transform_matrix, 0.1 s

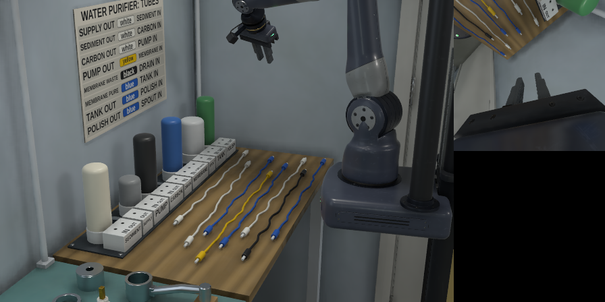R 398 -288 1169, -13 -53 -84, 89 -43 13, 26. Base. Camera 64 1524 1526, 23 -91 -34, -97 -24 0
matrix: 0.434 0.891 -0.134 0.398 0.727 -0.434 -0.533 -0.288 -0.533 0.134 -0.836 1.169; gripper: 0.026
base: 0.000 0.000 0.000

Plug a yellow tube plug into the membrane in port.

matrix: 0.435 0.891 -0.132 0.397 0.726 -0.433 -0.533 -0.288 -0.533 0.136 -0.835 1.170
base: -0.026 0.008 -0.041
